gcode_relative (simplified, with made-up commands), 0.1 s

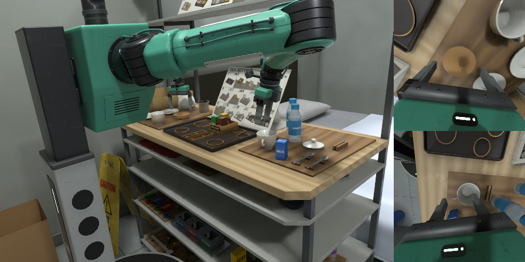R 496 -291 132, -4 20 -98, 97 22 0, 62. L 589 362 71, 0 0 -100, -45 89 0, 110. Base. Camera -306 -942 427, 58 76 -30, 78 -63 -8

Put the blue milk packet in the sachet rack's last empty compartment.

T1 G91 G1 X-5.1 Y-21.2 Z-2.4 A-2.6 B-0.9 C1.4 S62.4
T2 G91 G1 X0.0 Y-0.4 Z0.1
